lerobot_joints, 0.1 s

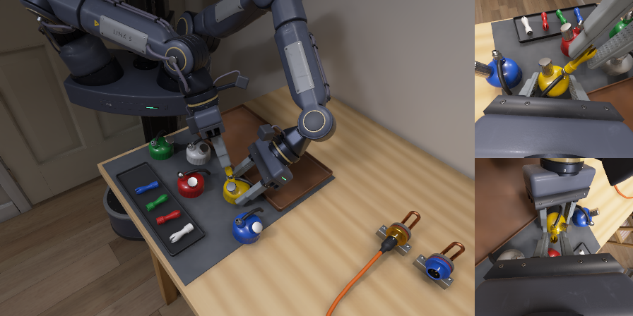R joints -35 72 34 53 -56 54 151, 524 303 84, 33 38 -86, 91 10 39, 22. L joints 30 42 0 73 29 68 -117, 553 336 20, 22 -67 -71, -95 -31 0, 59. Torso joints 460. Camera 986 299 545, -71 5 -70, -1 100 8
{"right_j1.pos": -34.5, "right_j2.pos": 71.7, "right_j3.pos": 33.9, "right_j4.pos": 52.8, "right_j5.pos": -56.2, "right_j6.pos": 53.8, "right_j7.pos": 151.0, "right_grip.pos": 20, "left_j1.pos": 30.2, "left_j2.pos": 42.4, "left_j3.pos": -0.3, "left_j4.pos": 72.6, "left_j5.pos": 29.2, "left_j6.pos": 68.0, "left_j7.pos": -116.8, "left_grip.pos": 54, "t1.pos": 460.2}

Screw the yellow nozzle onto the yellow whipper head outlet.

{"right_j1.pos": -32.8, "right_j2.pos": 72.9, "right_j3.pos": 38.5, "right_j4.pos": 53.2, "right_j5.pos": -61.5, "right_j6.pos": 55.1, "right_j7.pos": 125.0, "right_grip.pos": 20, "left_j1.pos": 30.3, "left_j2.pos": 42.6, "left_j3.pos": -0.3, "left_j4.pos": 72.6, "left_j5.pos": 29.2, "left_j6.pos": 67.9, "left_j7.pos": -116.9, "left_grip.pos": 45, "t1.pos": 461.4}
